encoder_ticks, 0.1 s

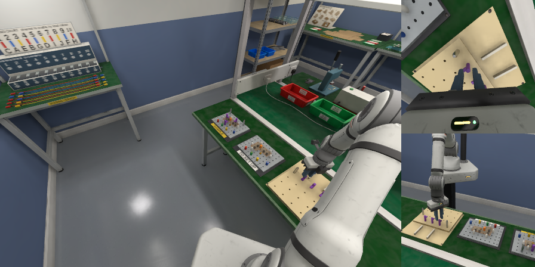R joints 22 46 101 0 33 -40, 565 -200 822, -1 0 -100, 33 -94 0, 21. Torso joints 518. Base. Camera 0 175 1551, 66 22 -72, 31 -95 0
2293,2574,3201,2045,2422,1588,21,518,0,0,2048

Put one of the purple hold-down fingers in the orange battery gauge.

2293,2578,3200,2044,2420,1589,21,518,0,0,2048
